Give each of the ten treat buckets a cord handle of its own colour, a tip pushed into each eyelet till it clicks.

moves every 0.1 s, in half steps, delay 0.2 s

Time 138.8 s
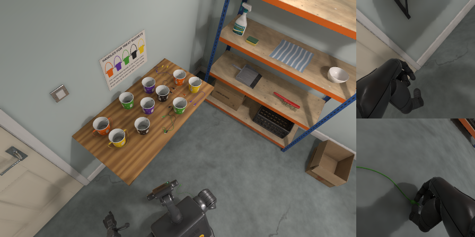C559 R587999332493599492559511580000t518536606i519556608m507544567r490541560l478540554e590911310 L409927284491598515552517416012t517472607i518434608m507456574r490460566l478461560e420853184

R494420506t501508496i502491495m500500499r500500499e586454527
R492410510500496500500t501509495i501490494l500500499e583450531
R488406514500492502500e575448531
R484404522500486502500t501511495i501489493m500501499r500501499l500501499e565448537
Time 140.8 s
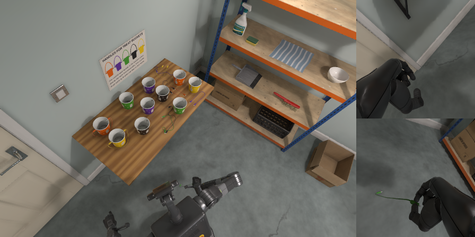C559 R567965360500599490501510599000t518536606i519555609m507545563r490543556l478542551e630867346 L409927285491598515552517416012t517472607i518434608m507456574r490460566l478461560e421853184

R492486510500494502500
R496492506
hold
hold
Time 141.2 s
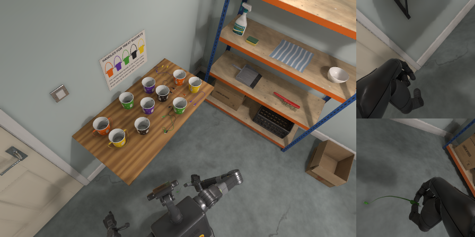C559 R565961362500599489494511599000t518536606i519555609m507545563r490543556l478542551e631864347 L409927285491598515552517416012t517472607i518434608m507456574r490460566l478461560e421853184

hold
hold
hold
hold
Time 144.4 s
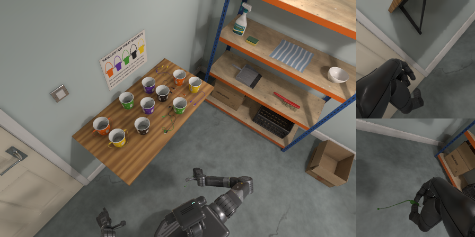C559 R564918363499600491494509599000t518536606i519555609m507546563r490543556l478542551e634831325 L409883285490598516552519416012t517472607i518434608m507456574r490460566l478461560e436825180

R500456500e500464482 L502456500e510460502
R500456498e500462482 L500456500e510460502
R500456498e500462482 L500456500e510460502
R502454500498500500500e500464482 L500454500e510460502
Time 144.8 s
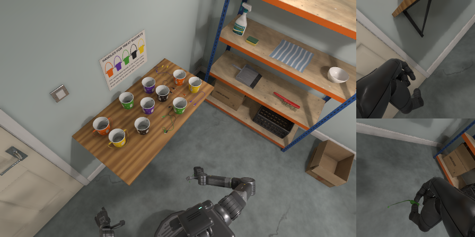C559 R564908363499600491494509599000t518536606i519555609m507546563r490543556l478542551e634821321 L409874285490598516552519416012t517472607i518434608m507456574r490460566l478461560e438815180

R502456500e500464482 L502456500e510460502
R500454498e498464482 L500456498498500498500e508460502
R500456498e498466482 L500458498e508460502
R500456500e498466482 L500456500e508462502
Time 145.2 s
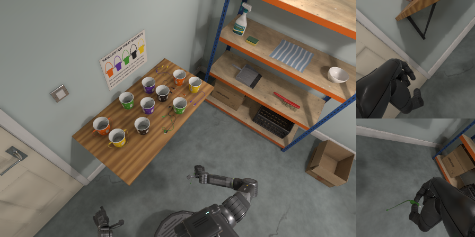C559 R564901363499600490494510599000t518536606i519555609m507546563r490543556l478542551e634816318 L409866285490598516552519416012t517472607i518434608m507456574r490460566l478461560e440809180

R502458498e498468480 L500458500e508462502
R502460500t501513494i504485488e496470478 L500462500e510464502
R500468500500500498500e492472478 L500468500e512466504
R500476500e490480478 L500476500e512474504
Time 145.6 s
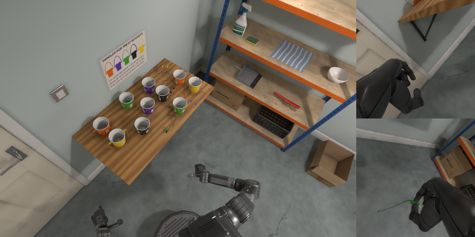C559 R565891363499600490494510599000t518536606i519555609m507546563r490543556l478542551e633808314 L409857284491598515552518416012t517472607i518434608m507456574r490460566l478461560e442799181

R500484500e494492480 L500484500e508486502
Re498502484 L500494500
R500498500
hold
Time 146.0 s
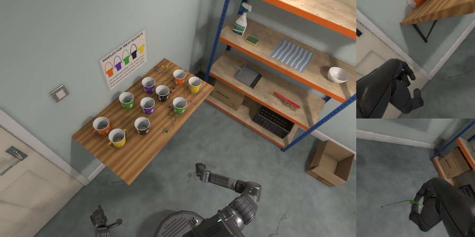C559 R565887363500600490494510599000t518536607i519555608m507546563r490543556l478542551e631805310 L409853284491598515552518416012t517472607i518434608m507456574r490460566l478461560e444796181

hold
hold
hold
hold
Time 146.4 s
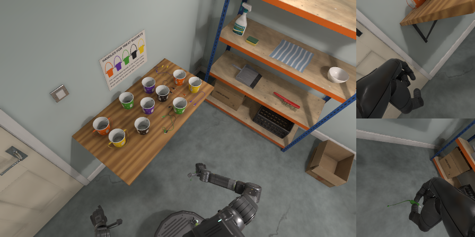C559 R565887362500600490494510599000t518536607i519555608m507546563r490543556l478542551e631806309 L409853284491598515552518416012t517472607i518434608m507456574r490460566l478461560e444796181

hold
hold
hold
hold
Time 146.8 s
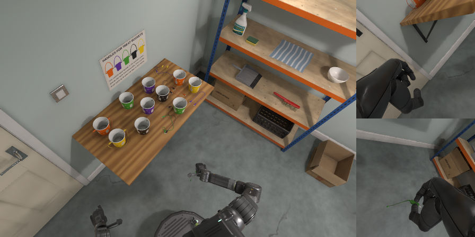C559 R565887362500600490494510599000t518536607i519555608m507546563r490543556l478542551e631806309 L409853284491598515552518416012t517472607i518434608m507456574r490460566l478461560e444796181

hold
hold
hold
hold
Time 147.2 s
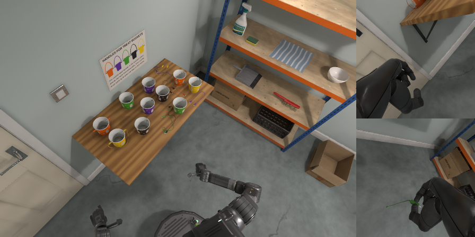C559 R565887362500600490494510599000t518536607i519555608m507546563r490543556l478542551e631806309 L409853284491598515552518416012t517472607i518434608m507456574r490460566l478461560e444796181

hold
hold
hold
hold
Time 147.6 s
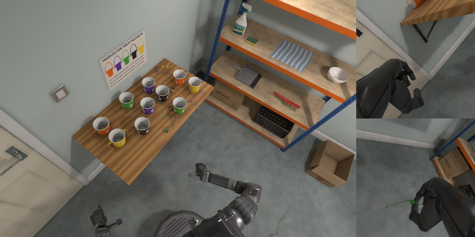C559 R565887362500600490494510599000t518536607i519555608m507546563r490543556l478542551e631806309 L409853284491598515552518416012t517472607i518434608m507456574r490460566l478461560e444796181

hold
hold
hold
hold
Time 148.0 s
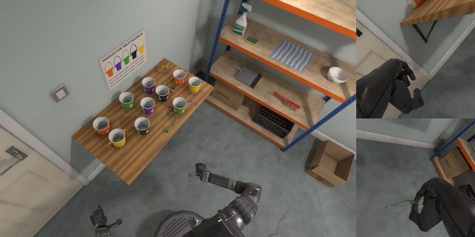C559 R565887362500600490494510599000t518536607i519555608m507546563r490543556l478542551e631806309 L409853284491598515552518416012t517472607i518434608m507456574r490460566l478461560e444796181

hold
R498492500500498500500 L500494500
R494486498500496500500 L502490500498502500500
R492478498500496502500 L502484500498506500500
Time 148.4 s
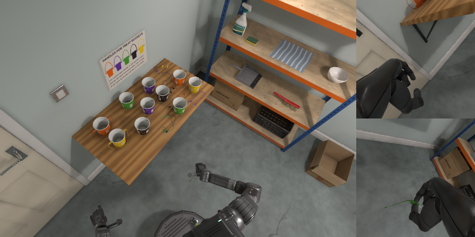C559 R565887362500600490494510599000t518536607i519555608m507546563r490543556l478542551e631806309 L409853284491598515552518416012t517472607i518434608m507456574r490460566l478461560e444796181

R488470496502494502500 L504478500498508500500
R486460496502492502500 L504470498498510500500
R482452494504490502500t501512495i504485487 L506464498498512500500
R480442494504490502500 L506458496498516498500
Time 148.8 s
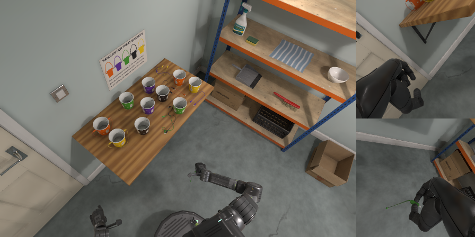C559 R563883362500600491491509599000t518536607i519555608m507546563r490543556l478542551e633804310 L410850284491599514549517415012t517472607i518434608m507456574r490460566l478461560e442794180

R476434492504488502500 L508454496498518498500
R472426492506486504500 L508446496498520500500
R468418491506484504500 L510442496498522500500
R466406489506482504500 L510432494496524498500
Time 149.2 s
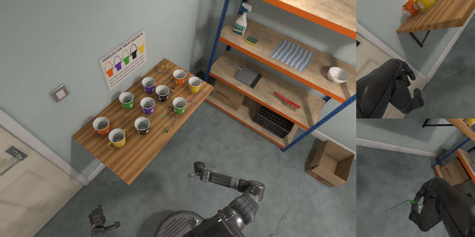C559 R559870361499600494483506598000t518536607i519554608m507546563r490543556l478542551e636800313 L412841283493599514539515409012t517472607i518434608m507456574r490460566l478461560e436784178

R462398489506480506500 L512430494496526498500
R462394489508480506500e507470534 L514428496496528498500
R460392487508478506500e501470536 L516432496496528498500
R460392487508478504500e495476536 L520434498496530498500
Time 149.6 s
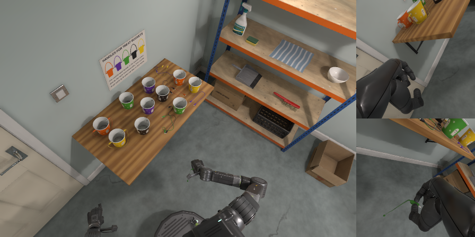C559 R551852358496600499471500596000t518536607i519554608m507546563r490543556l478542551e638795317 L414828282495599512523513404012t517472607i518434608m507456574r490460566l478461560e431773176

R458392487508480504500e487482534 L522440500496530498500
R456394485508480506500 L524446502496530498500
R454394483508480506500 L526452504496528500500
R452398481506480504500 L528458506496528500500
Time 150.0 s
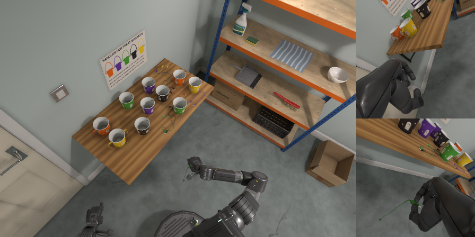C559 R543830356493600504457493590000t518536607i519554608m507546563r490543556l478542551e635791324 L418816281498599510503510401012t517472607i518434608m507456574r490460566l478461560e429766176

R448400479506480504500 L530462507496528498500
R446400477506480504500 L532468509496528498500
R444404475508482504500 L534474509496528498500
R442404473508482504500 L538480511496530498500
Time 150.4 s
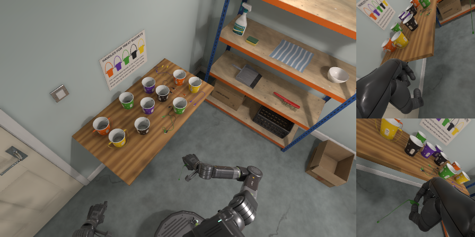C559 R534812352489599508447488584000t518536607i519554608m507546563r490543556l478542551e628792330 L423808282500600508486508401012t517472607i518434608m507456574r490460566l478461560e428766178

R439406469506482506500 L540482513496530500500
R437408467506482504500 L540486513496528500500
R435412465506484504500 L542486513496528498500
R431412463506484504500e385452548 L542488513496528498500
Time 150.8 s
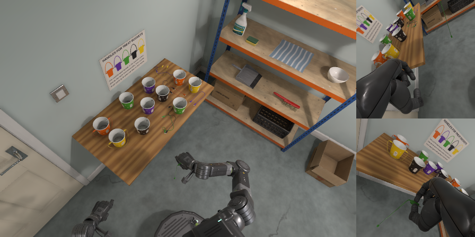C559 R523793347485598511437482576000t518536607i519554608m507546563r490543556l478542551e610792339 L430804284502600505467506406012t517472607i518434608m507456574r490460566l478461560e426769184

R431414463506484504500e403420554 L542486513496528500500
R433416463506486504500e421398553 L542486513496528500500
R435418463504486504500e431390545 L542486513496528500500
R439424465504486504500e441392533 L538488511496526498500
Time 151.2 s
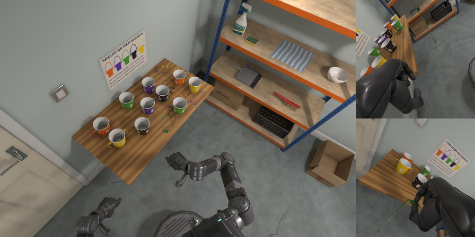C559 R509776340481597514430477567000t518536607i519554608m507546563r490543556l478542551e588783349 L438802286503600502449503414012t517472607i518434608m507456574r490460566l478461560e425773191

R445430469504488504500e450400523 L536490511496524498500
R451436471504488504500e462408515 L532490509496520500500
R458442475504490504500e464426507 L528488508498518500500
R462450477502490504500e464448499 L526490506498516500500
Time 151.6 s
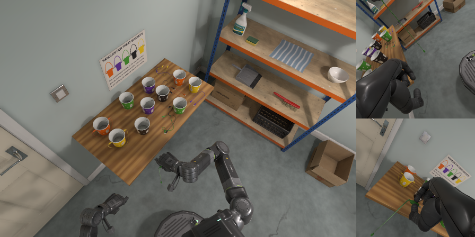C559 R496761333478596515425473560000t518536607i519554608m507546563r490543556l478542551e575762356 L446800288504600499434501425012t517472607i518434608m507456574r490460566l478461560e424775200

R468458479502492504500e464468495 L524492506498514500500
R474464482502494502500 L520494506498512500500
R480470486502496502500 L516494506498510500500
R486476490502496502500 L512494504
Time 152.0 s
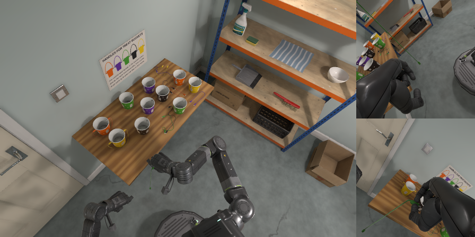C559 R487751328475596516421471555000t518536607i519554608m507546563r490543556l478542551e568750356 L451798290503600497426500433012t517472607i518434608m507456574r490460566l478461560e424776206

R492482492 L510496502500504500500
R498490496
L506498500500502500500
hold
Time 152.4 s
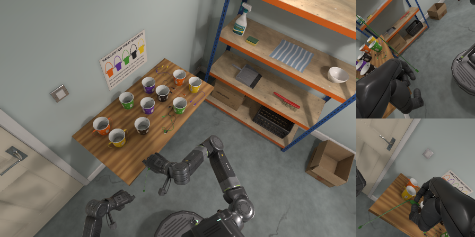C559 R483747326474595516420470552000t518536607i519554608m507546563r490543556l478542551e563747355 L453798291503600496423500436012t517472607i518434608m507456574r490460566l478461560e424776209

hold
hold
hold
L502496498
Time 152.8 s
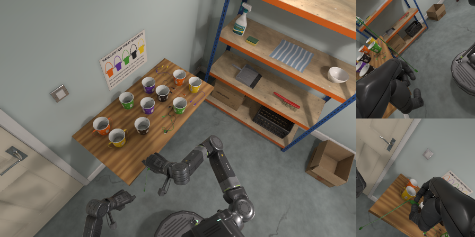C559 R483746326474595516420470552000t518536607i519554608m507546563r490543556l478542551e563747355 L453798291503600495422500437012t517472607i518434608m507456574r490460566l478461560e424776209

R506498498 L504496498
L506496498
R506496500
hold
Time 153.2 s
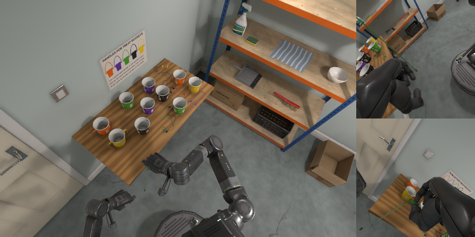C559 R483746326474595516420469552000t518536607i519554608m507546563r490543556l478542551e563747355 L453798291503600495422500437012t517472607i518434608m507456574r490460566l478461560e424776209

hold
hold
hold
Rt500512494
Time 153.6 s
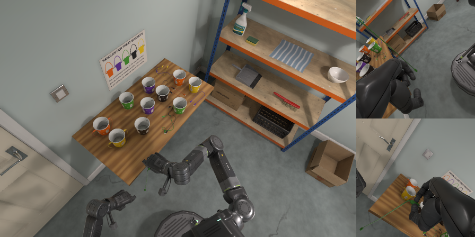C559 R484746326474595516420469552000t518536607i519554608m507546563r490543556l478542551e563747355 L453798291503600495422500437012t517472607i518434608m507456574r490460566l478461560e424776209

B502499500
B509496500
B521491500
B534485500
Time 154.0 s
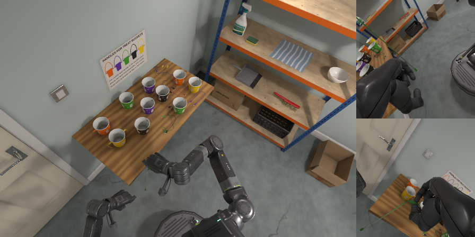C559 R484746326474595517420469552000t518536607i519554608m507546563r490543556l478542551e563747357 L453797291503600496422500437012t517472607i518434608m507456574r490460566l478461560e424776210

R498504514 B544480500
B551477500
B555476500
B555476500
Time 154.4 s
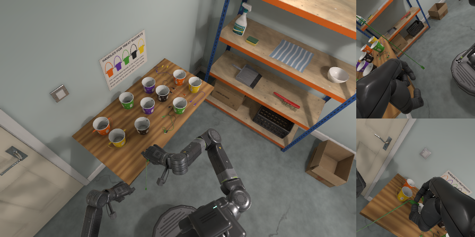C559 R481746340474595517420469552000t518536607i519554608m507546563r490543556l478542551e560747370 L450797304503600496422500437012t517472607i518434608m507456574r490460566l478461560e421777224

B553476500
B547479500
B538483500
B527488500
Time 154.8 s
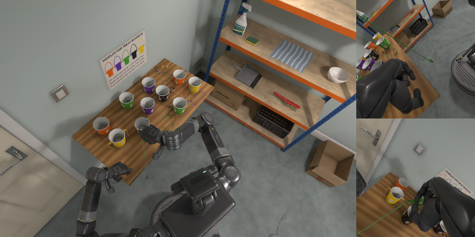C559 R474746366474595516420470552000t518536607i519554608m507546563r490543556l478542551e554747395 L444798331503600495422500437012t517472607i518434608m507456574r490460566l478461560e415776248

B514494500
hold
hold
hold
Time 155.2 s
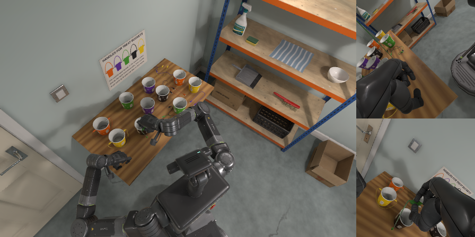C559 R472746380474595516420470552000t518536607i519554608m507546563r490543556l478542551e551746408 L441798345503600495422499437012t517472607i518434608m507456574r490460566l478461560e412776261

hold
hold
hold
hold
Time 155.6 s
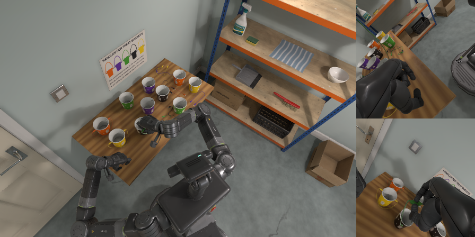C559 R471746378474595516420469552000t518536607i519554608m507546563r490543556l478542551e551747408 L441798343503600496422500437012t517472607i518434608m507456574r490460566l478461560e412776262

hold
hold
hold
hold
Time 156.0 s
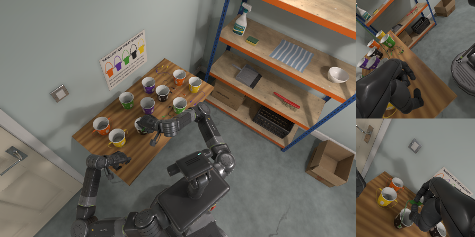C559 R471746379474595516420470552000t518536607i519554608m507546563r490543556l478542551e551747408 L441798344503600495422500437012t517472607i518434608m507456574r490460566l478461560e412776262

hold
hold
hold
hold
